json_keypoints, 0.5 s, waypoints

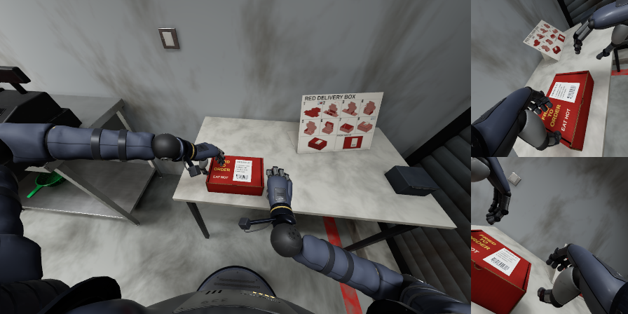R 444 -99 153, 67 -1 -75, 75 -1 67, 49, tips 15 15 124, 21 79 125, 4 79 125, -13 80 122, -27 81 110. L 491 112 162, 8 -7 -99, -70 71 -10, 50, tips 15 -14 124, 21 -79 125, 4 -79 126, -13 -80 122, -27 -82 109. Base. Camera 128 5 645, 66 4 -75, 6 -100 0
{"right": {"points": [363.6, -97.2, 242.0, 417.8, -98.2, 129.5, 469.3, -99.2, 175.6], "thumb": [14.7, 14.7, 124.0], "index": [21.4, 78.6, 125.1], "middle": [3.6, 79.0, 125.0], "ring": [-12.8, 79.5, 121.9], "little": [-27.1, 81.3, 109.6]}, "left": {"points": [482.0, 120.1, 281.7, 466.9, 136.5, 158.7, 515.7, 87.3, 166.0], "thumb": [14.6, -14.4, 124.2], "index": [21.2, -79.1, 125.2], "middle": [3.6, -79.1, 125.5], "ring": [-12.8, -79.6, 121.8], "little": [-27.2, -81.6, 109.3]}, "base": [0.0, 0.0, 0.000]}

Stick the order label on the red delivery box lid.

{"right": {"points": [363.5, -97.4, 241.8, 417.7, -98.5, 129.3, 469.3, -99.5, 175.5], "thumb": [14.8, 15.0, 124.0], "index": [21.4, 78.3, 125.2], "middle": [3.7, 78.6, 125.0], "ring": [-12.8, 79.2, 121.9], "little": [-27.1, 80.9, 109.6]}, "left": {"points": [463.0, 182.3, 303.0, 451.9, 190.3, 178.7, 509.7, 152.1, 191.0], "thumb": [14.7, -13.9, 124.2], "index": [21.2, -79.3, 125.2], "middle": [4.1, -80.1, 125.5], "ring": [-12.7, -79.8, 121.8], "little": [-27.3, -81.7, 109.3]}, "base": [0.0, 0.0, -0.001]}
